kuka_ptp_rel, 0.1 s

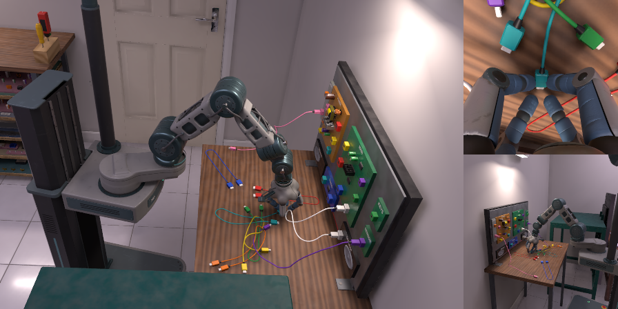R joints -27 28 35 109 -12 24 -83, 635 133 22, 19 19 -96, 1 98 19, 23, tips 0 -22 157, 23 0 157, 0 19 156, -18 0 155. Torso joints 580. Base. Camera 528 -918 1068, -9 78 -62, 98 18 9

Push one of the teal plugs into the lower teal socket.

PTP_REL {A1 0.00, A2 0.00, A3 -0.06, A4 0.02, A5 0.00, A6 0.05, A7 0.01}
GRIP(21.3)
SET_thumb({thumb_x 0.0, thumb_y -1.4, thumb_z 0.1})
SET_index({index_x 1.0, index_y 0.0, index_z -0.7})
SET_middle({middle_x 0.0, middle_y 1.7, middle_z 0.6})
